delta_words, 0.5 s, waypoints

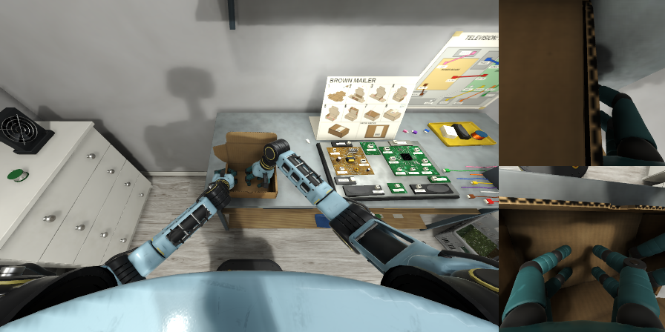R 24 644 354, -31 95 0, -95 -31 0, 29, tips 19 -22 131, 19 23 131, -19 23 131, -19 -23 131. L -101 637 383, 0 65 76, -100 -1 0, 3, tips 19 7 129, 19 -13 128, -19 -13 130, -19 7 130. Base. Head 0 56. Camera 668, 0 83 56, 100 0 0

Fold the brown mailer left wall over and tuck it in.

R right 2 down 5 tipaway 0 open 9t500491501i500500500m500500500r500497501 L down 1 away 2 tipaway 1 ccw 1 close 3t500484491i500518491m500528484r500476485 B506417558 E499500
